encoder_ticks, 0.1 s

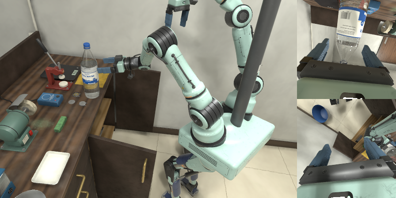R joints -52 27 -2 50 -19 113 42, 296 31 1219, 0 0 -100, 0 100 0, 94. L joints -4 27 3 112 -129 70 138, 513 305 985, 72 66 -22, -67 74 1, 94. Torso joints 291. Camera -327 770 1548, 55 -54 -63, -65 -76 8
1455,2351,2022,2613,1826,3332,2531,94,2008,2358,2080,3318,578,2843,3619,94,291

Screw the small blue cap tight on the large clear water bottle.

1455,2351,2022,2613,1826,3332,2531,94,2023,2461,2043,3340,445,2989,3764,94,291
